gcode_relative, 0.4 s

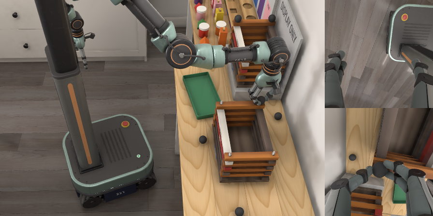R 526 -499 983, 0 0 -100, -100 9 0, 19, tips 0 -18 144, 12 17 145, -12 18 146. L 0 300 677, 0 0 -100, 0 -100 0, 126, tips 0 75 145, 12 -74 147, -12 -74 147. Base. Camera -159 -1225 2044, 24 59 -77, 93 -36 1

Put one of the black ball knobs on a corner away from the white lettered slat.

T1 G91 G1 X0.0 Y0.0 Z0.0 A0.0 B0.0 C0.0 S26.7
T1 M100 (thumb) 0.0 -17.8 6.2
T1 M100 (index) 0.0 14.4 4.7
T1 M100 (middle) 0.0 16.0 4.7
